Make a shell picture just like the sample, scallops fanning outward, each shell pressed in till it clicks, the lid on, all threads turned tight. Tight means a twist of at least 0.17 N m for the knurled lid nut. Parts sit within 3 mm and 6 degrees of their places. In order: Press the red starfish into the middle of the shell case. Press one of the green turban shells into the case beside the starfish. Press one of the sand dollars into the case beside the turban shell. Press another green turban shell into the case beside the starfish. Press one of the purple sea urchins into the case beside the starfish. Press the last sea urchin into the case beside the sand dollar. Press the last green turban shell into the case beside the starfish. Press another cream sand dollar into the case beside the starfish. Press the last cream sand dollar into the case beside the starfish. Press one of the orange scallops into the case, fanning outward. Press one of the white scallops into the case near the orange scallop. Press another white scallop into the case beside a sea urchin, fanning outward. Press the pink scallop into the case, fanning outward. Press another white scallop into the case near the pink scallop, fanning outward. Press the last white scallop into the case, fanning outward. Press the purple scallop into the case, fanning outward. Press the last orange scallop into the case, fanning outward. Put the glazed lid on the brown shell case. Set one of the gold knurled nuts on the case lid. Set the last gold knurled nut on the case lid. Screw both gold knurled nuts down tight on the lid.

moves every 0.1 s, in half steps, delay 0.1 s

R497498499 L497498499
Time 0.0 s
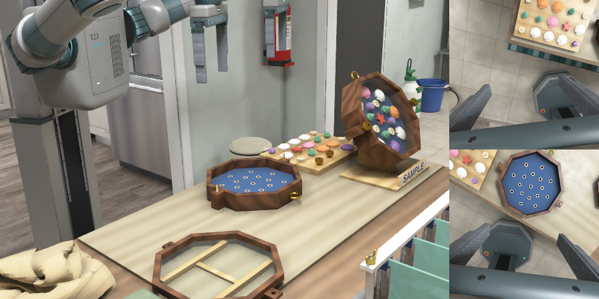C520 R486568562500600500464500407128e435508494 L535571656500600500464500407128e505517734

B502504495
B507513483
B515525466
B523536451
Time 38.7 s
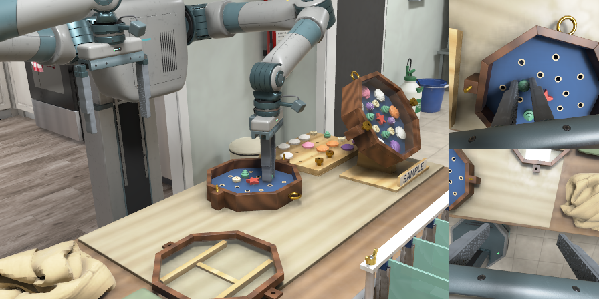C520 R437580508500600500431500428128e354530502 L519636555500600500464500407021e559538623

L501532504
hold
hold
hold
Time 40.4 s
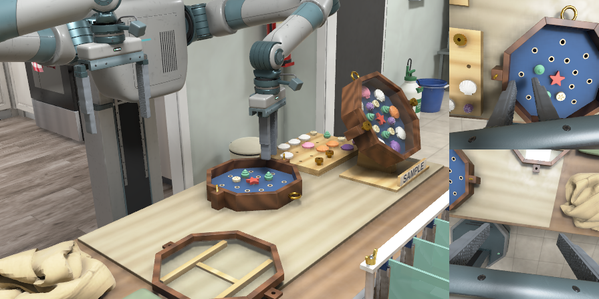C520 R437580508500600500431500428128e354530502 L521623570500600499445500417030e566527637

L520496645501558501500
L517504642503558500500
L515514630503558500500
L512526611503554500500
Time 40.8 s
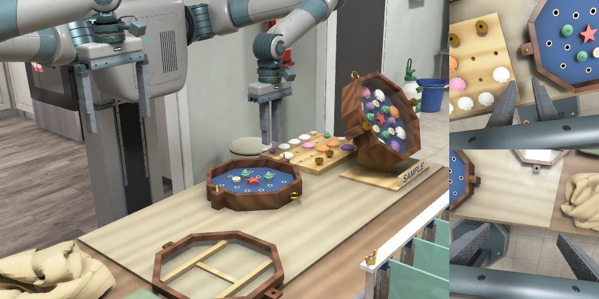C520 R437580508500600500431500428128e354530502 L525623593500600499420500440030e574526656

L508532578501544501500e517522553
L505530545501530501500e509516527
L502520520500518500500
hold
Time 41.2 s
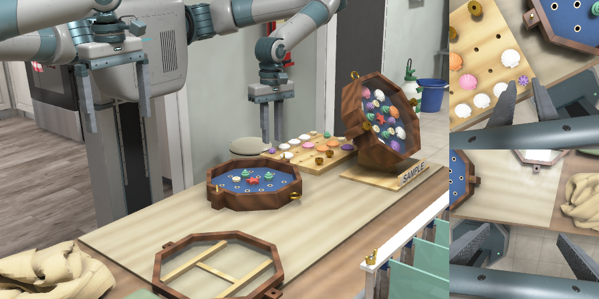C520 R437580508500600500431500428128e354530502 L526628603500600500409500459030e577529664

hold
hold
L500522503
L500540503
L500548503500502500500
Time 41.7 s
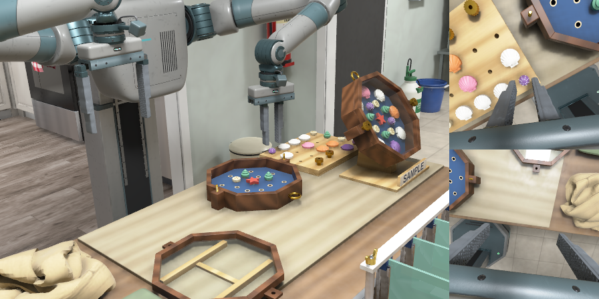C520 R437580508500600500431500428128e354530502 L526629603500600500408500460030e577530664

L500536503
L500520503
L499508501500500500500
hold
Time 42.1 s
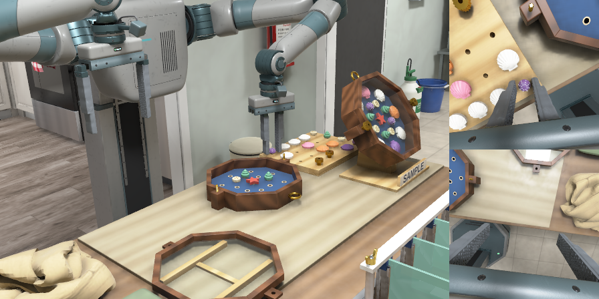C520 R437580508500600500431500428128e354530502 L526636604500600500408500461030e577535662

L499500501500500500481
L500498503
hold
hold
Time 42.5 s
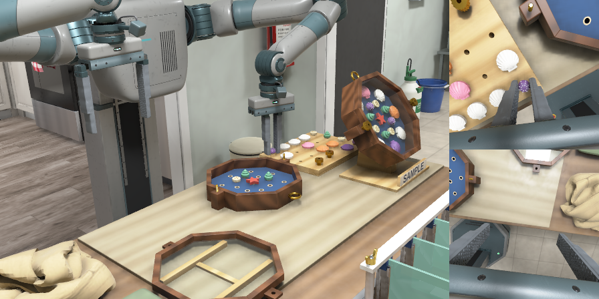C520 R437580508500600500431500428128e354530502 L526637604500600500408500461021e577535662

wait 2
L500486503
L500470500
L499442493
L496420479e489444491
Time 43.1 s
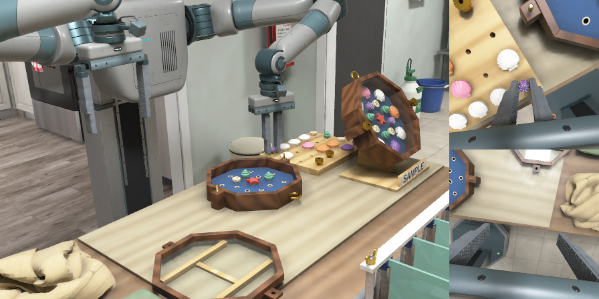C520 R437580508500600500431500428128e354530502 L526634603500600500408500461021e577532663

L493416443
L489428408
L485454378
L484476365500498500500
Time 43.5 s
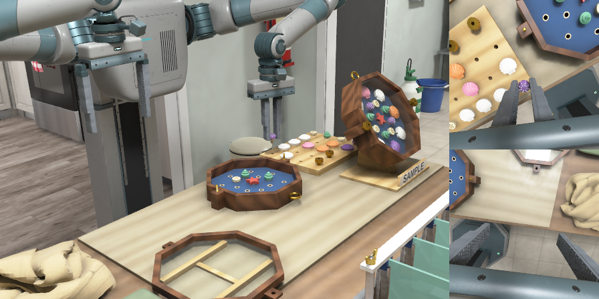C520 R437580508500600500431500428128e354530502 L525621593500600500408500461021e573524653

L483492361e454504389
L483498361
L484502360
L486510364
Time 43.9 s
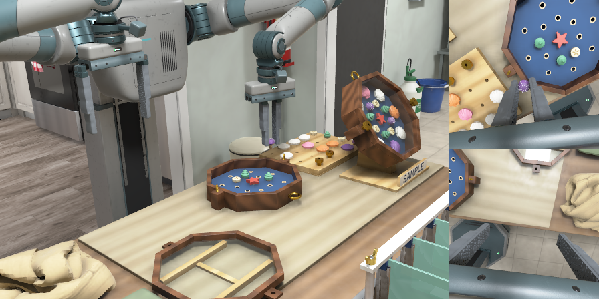C520 R437580508500600500431500428128e354530502 L522619569500600501408500460021e564526634

L487530380
L489546402
L494552436
L499544467
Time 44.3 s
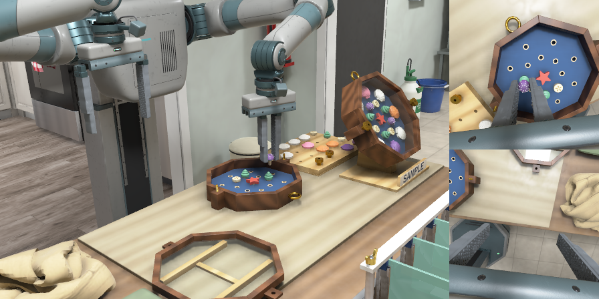C520 R437580508500600500431500428128e354530502 L520623550500600502408500460021e557531622

L500528492
hold
hold
hold
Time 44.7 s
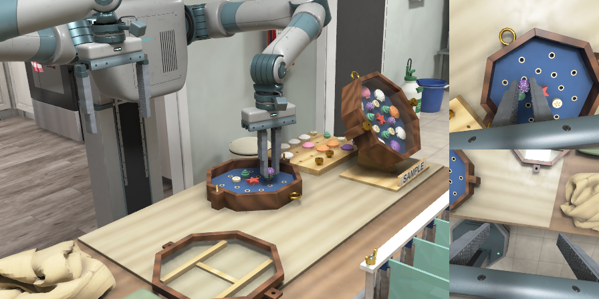C520 R437580508500600500431500428128e354530502 L519629546500600500408500460021e555535619

hold
L501512504
L501526504
L500536503
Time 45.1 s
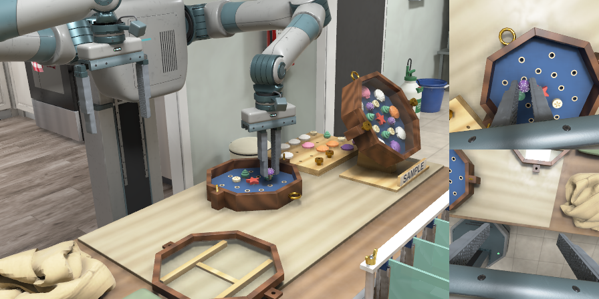C520 R437580508500600500431500428128e354530502 L520630546500600500408500460021e555537619

L500538503
L499542501e493522490
L500546503e495528491
L500534503e493522490
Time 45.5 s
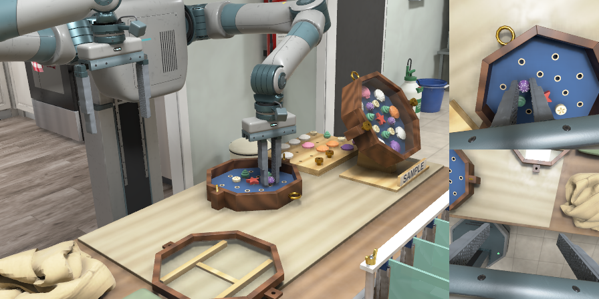C520 R437580508500600500431500428128e354530502 L520637546500600500408500460021e555540618

hold
hold
hold
hold
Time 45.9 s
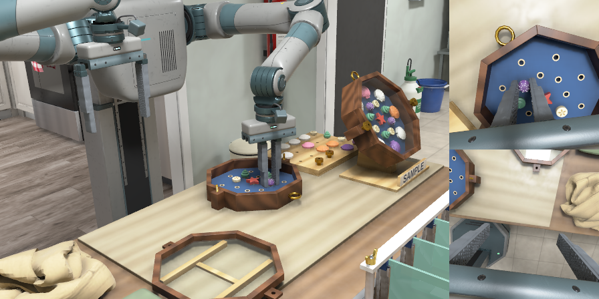C520 R437580508500600500431500428128e354530502 L520637546500600500408500460021e555540617

hold
L501516504
L501502504500498500510
L501498504500498500506
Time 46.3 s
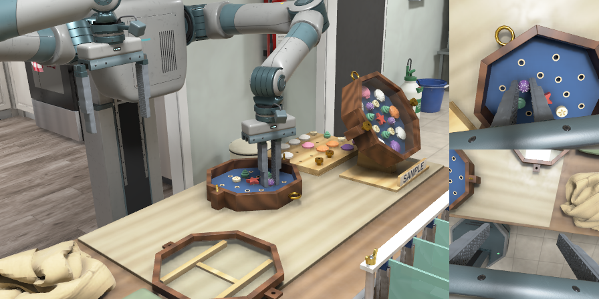C520 R437580508500600500431500428128e354530502 L520637546500600500408500460027e555540617

hold
hold
L499494504
L499482504
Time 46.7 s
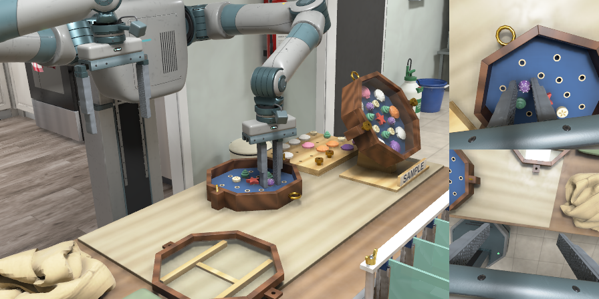C520 R437580508500600500431500428128e354530502 L520637546500600500409500459027e555540618

L500466506
L512440519
L526424539500500500503
L550430569
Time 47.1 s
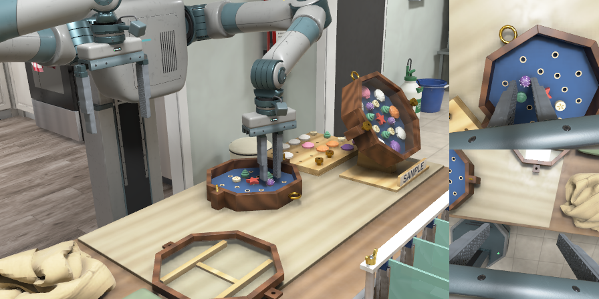C520 R437580508500600500431500428128e354530502 L521629548501600500409501459029e557534621

L566452595e559464593
L581476610e566476612
L585490618e563484617
L586498618501502501500e557494620
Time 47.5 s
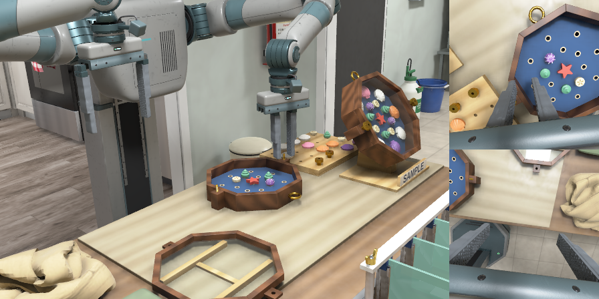C520 R437580508500600500431500428128e354530502 L534623565501600499409500459030e568529639

L584498616e551498623
L586498618e544502624
L587498616e537502625
L590500613e530504624
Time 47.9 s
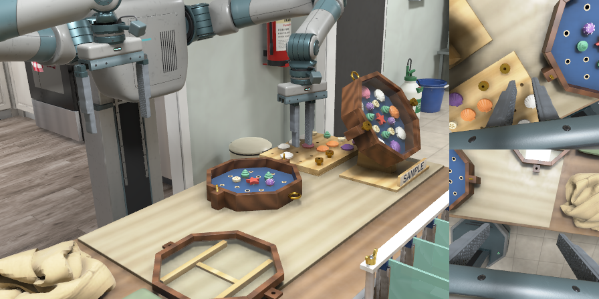C520 R437580508500600500431500428128e354530502 L549623585500600500408500460030e576528661

L593500611e523506622
L598498605
L604498600
L613500588
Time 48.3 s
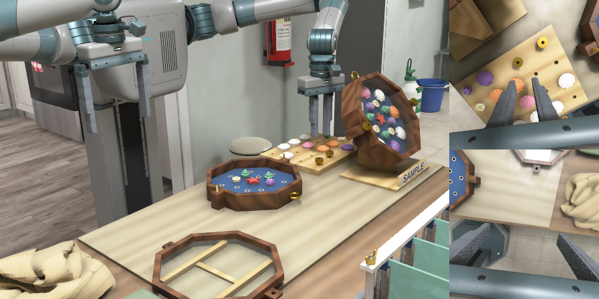C520 R437580508500600500431500428128e354530502 L565623602500600500408500460030e579529683

L619502574e501512579
L621512559
L612520545
L581530530
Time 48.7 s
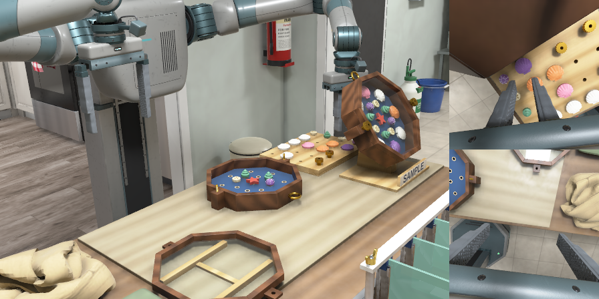C520 R437580508500600500431500428128e354530502 L585624613499600500408499460030e580532695

L548532518
L518524507
L506512503
hold
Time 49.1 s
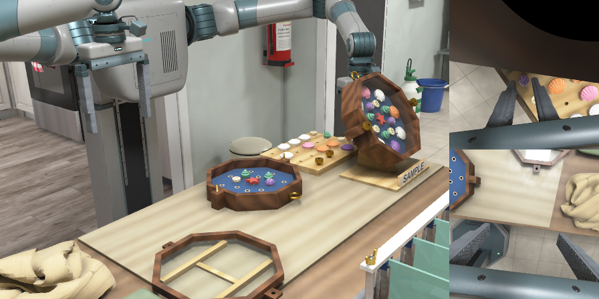C520 R437580508500600500431500428128e354530502 L592629615500600500408500460030e580535696

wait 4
L497498500
hold
L497498500
hold
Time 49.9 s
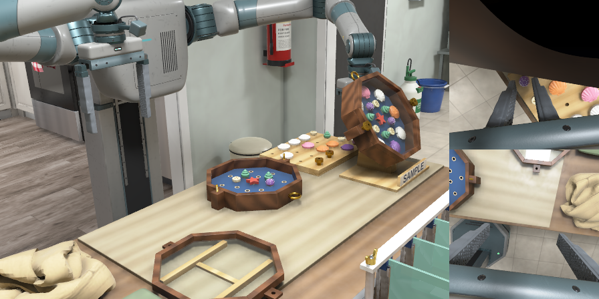C520 R437580508500600500431500428128e354530502 L592629615500600500408500460030e580535696

hold
L497518503
L499536504
L499544504500498500500
L500536503
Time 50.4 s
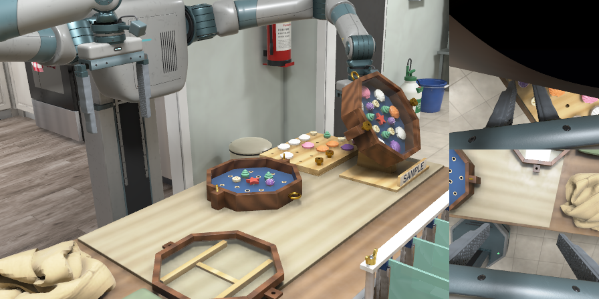C520 R437580508500600500431500428128e354530502 L591631615500600500408500460030e580536695

L497520503
L497508503
hold
L499498501499500499481
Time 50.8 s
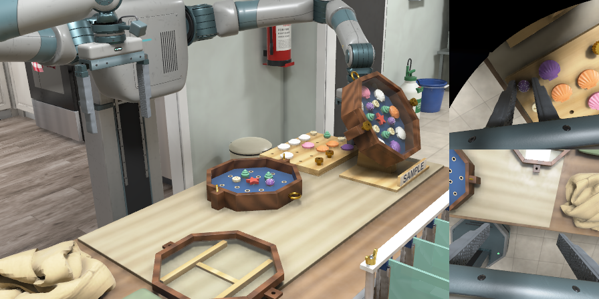C520 R437580508500600500431500428128e354530502 L591636616500600500409500459030e580539695

hold
hold
L500498500
hold
hold
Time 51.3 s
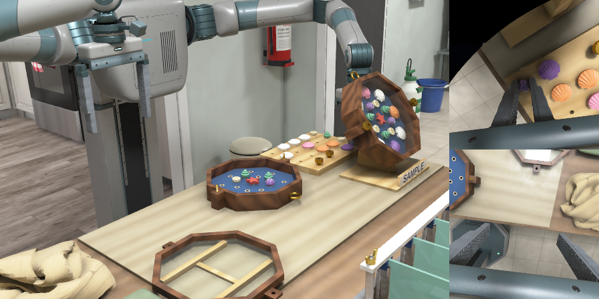C520 R437580508500600500431500428128e354530502 L591636615500600500409500459021e580539695

hold
L499486501e500492494
L497470503e499480499
L489440500
L476416495
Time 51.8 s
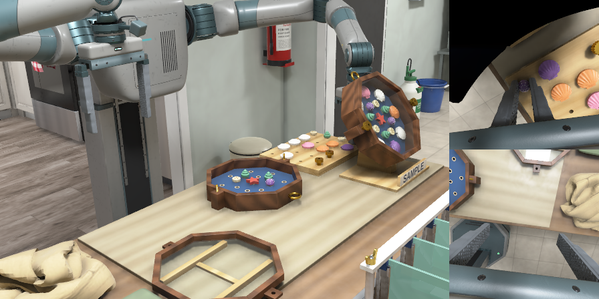C520 R437580508500600500431500428128e354530502 L591634615501600500409500459021e580536696

L442412486
L410426479
L382454470
L371478458e498474441
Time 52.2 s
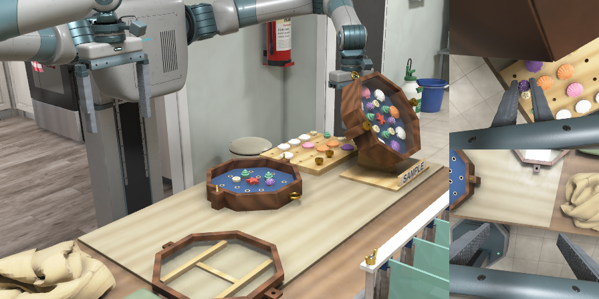C520 R437580508500600500431500428128e354530502 L581620613501600499409501459021e579530695

L369492445
L373498434
L380498424
L384500417e485490378
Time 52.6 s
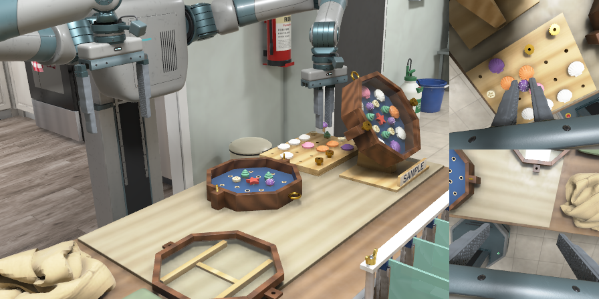C520 R437580508500600500431500428128e354530502 L559619603501600500409501459021e579527680

L388500410e478490371
L390498406e471490369
L394498405e463496366
L396498403e457500369
